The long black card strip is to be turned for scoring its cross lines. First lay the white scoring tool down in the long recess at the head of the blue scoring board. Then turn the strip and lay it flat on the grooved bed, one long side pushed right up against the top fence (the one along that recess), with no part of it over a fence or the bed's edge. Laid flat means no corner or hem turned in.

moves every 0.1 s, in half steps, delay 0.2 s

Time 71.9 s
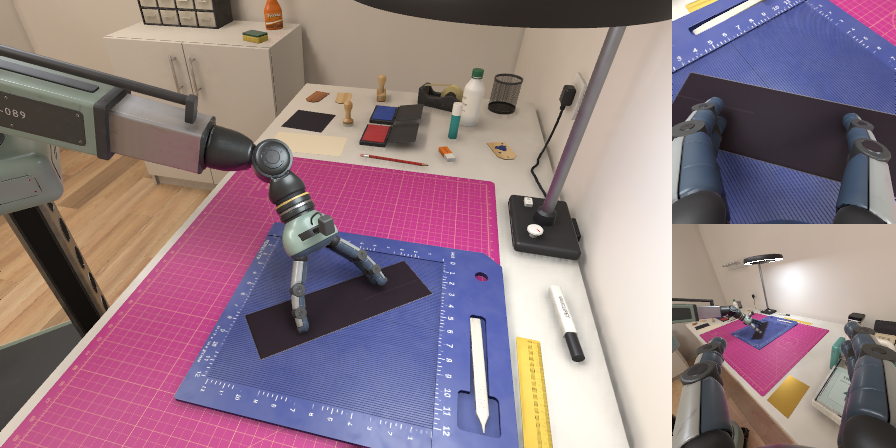C539 R364549227589507546545507411126t500425646i512574647m488574647e304545223 L499627358546571447421505439126t500576645i512427646m488426646e447576392

L533502462502448498500m500502500
L539502463502448498500
L544502469502448498500t500498501
L548502472502448498500
L553502477502448498500m500502501
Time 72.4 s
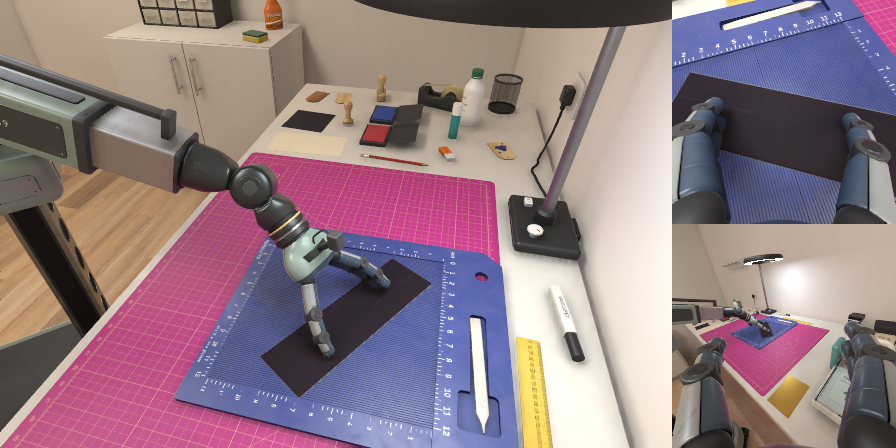C539 R364549227589507546545507411126t500425646i512574647m488574647e304545223 L504627352560572465445505416126t500576645i512427646m488425646e444576377

L558502483502448498500t500497502
L561502490502450498500
L562502496502452498500
L557502501502458498500
L547502503502468498500t500496501
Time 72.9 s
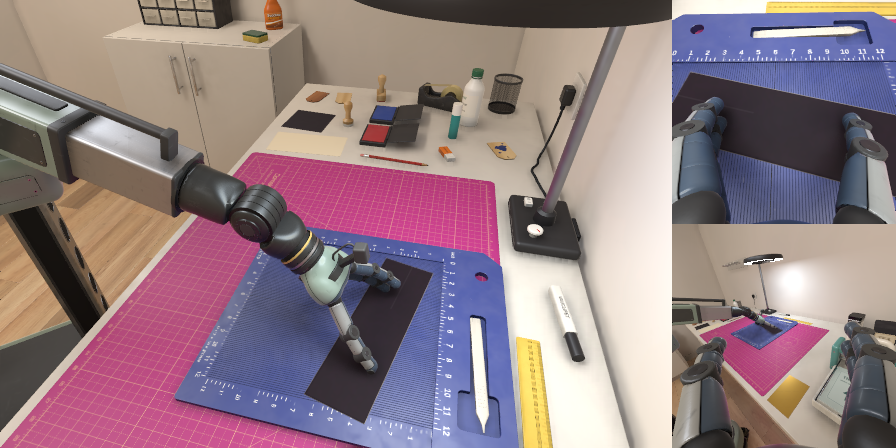C539 R364549227589507546545507411126t500425646i512574647m488574647e304545223 L514627348568572486475505403126t500576645i512427646m488426647e449576364

L533502503502478498500
hold
hold
hold
hold
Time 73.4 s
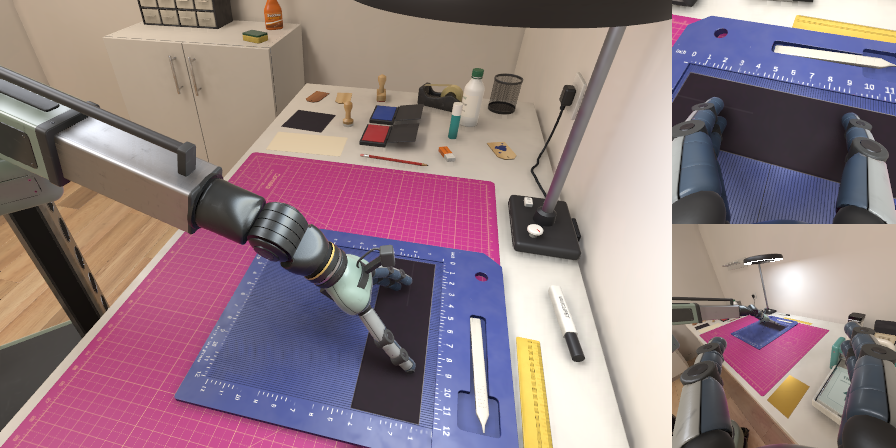C539 R364549227589507546545507411126t500425646i512574647m488574647e304545223 L522627349571571500495505400126t500575645i512427646m488426647e456577357

hold
L508502501
L514502502
L518502501
L520502501
L518502499
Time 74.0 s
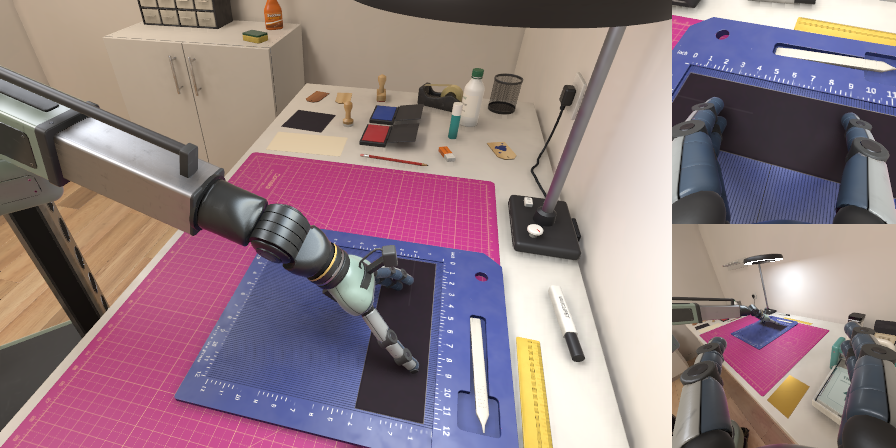C539 R364549227589507546545507411126t500425646i512574647m488574647e304545223 L523627349571571501496505400126t500575645i512427646m488426647e457577356

L516502499t500498501m500503500
hold
hold
L504502499502500500500m500501501
L504502499
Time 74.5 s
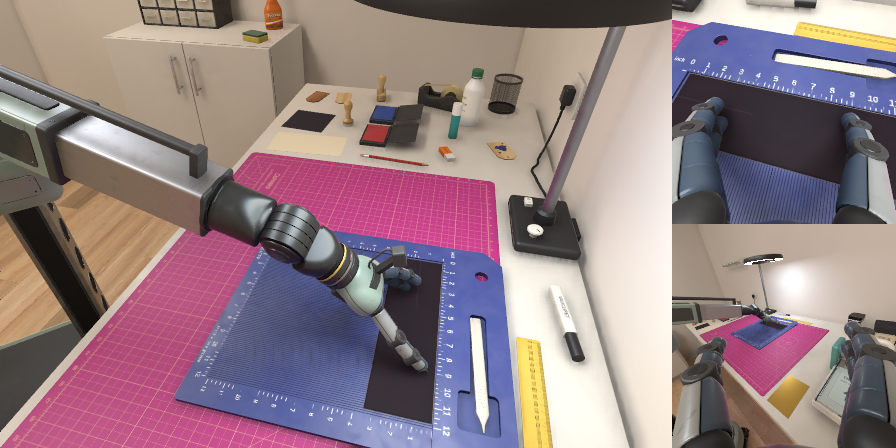C539 R364549227589507546545507411126t500425646i512574647m488574647e304545223 L526627348571571501496505400126t500575646i512427646m488427646e460577356

Lm500500501
hold
L502500502
L502486502t500499501m500499500
L498470502
L488450504
L471434507t500501499
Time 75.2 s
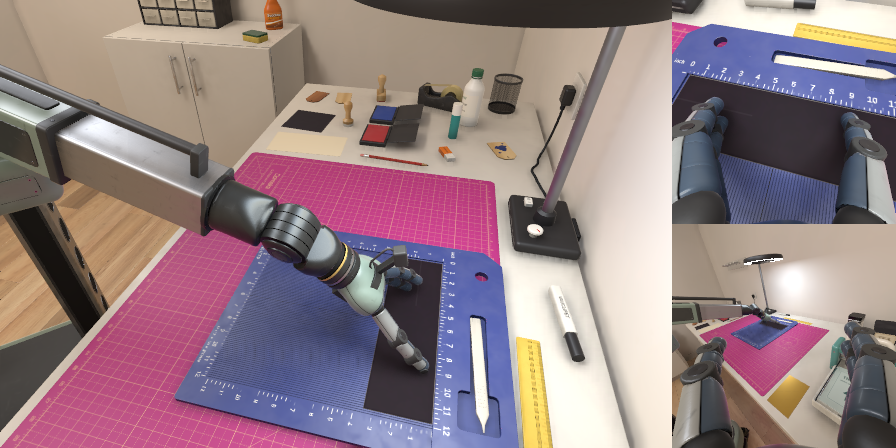C539 R364550227589507546545507411126t500425646i512574647m488574647e304545223 L526626348571571501495506400126t500574646i512427646m488427647e460577356

L453420511
L440410516
L432406519
L432408517
L442420515
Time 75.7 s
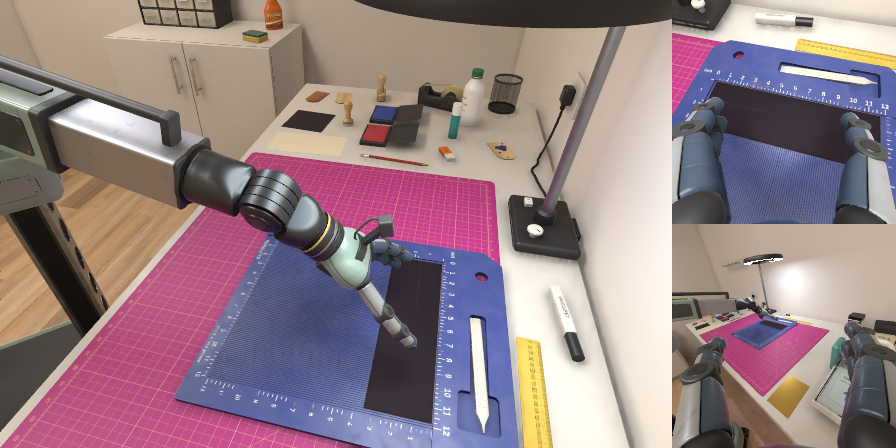C539 R364549227589507546545507411126t500425646i512574647m488574647e304545223 L521615350571571501496506400126t500574646i512427646m488426647e454567357

L453438511
L471460507
hold
hold
hold
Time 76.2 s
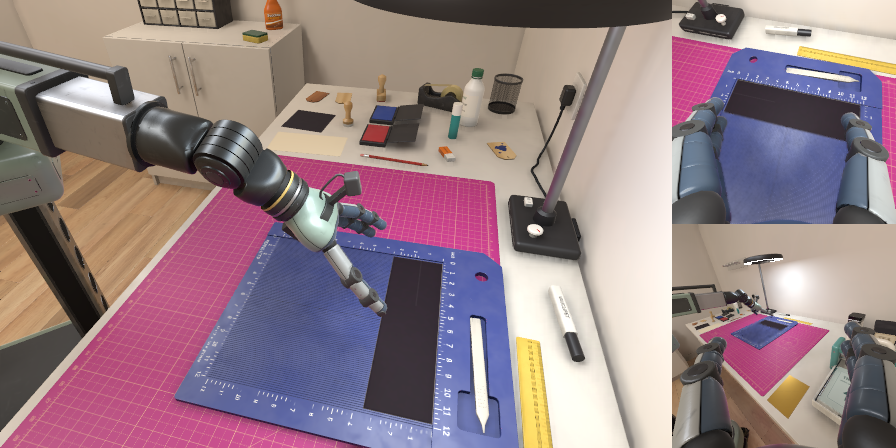C539 R364549227589507546545507411126t500425646i512574647m488574647e304545223 L510600353571571501496506400126t500575646i512427646m488426647e443555360

hold
hold
hold
hold
hold
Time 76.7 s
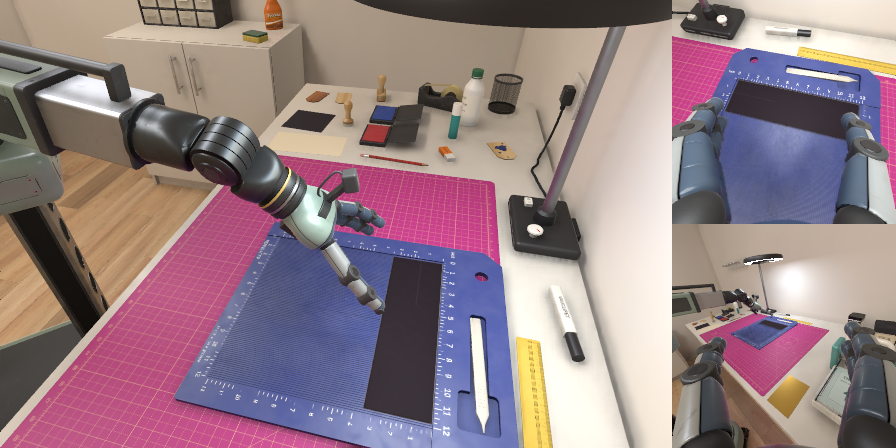C539 R364549227589507546545507411126t500425646i512574647m488574647e304545223 L510600353571571501496506400126t500575646i512427646m488426647e443554360

hold
hold
hold
hold
hold
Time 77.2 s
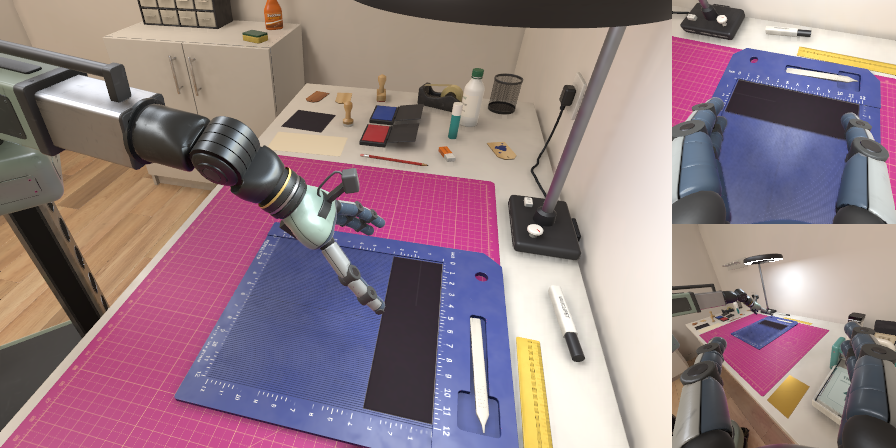C539 R364549227589507546545507411126t500425646i512574647m488574647e304545223 L510600353571571501496506400126t500575646i512427646m488426647e443554360

done
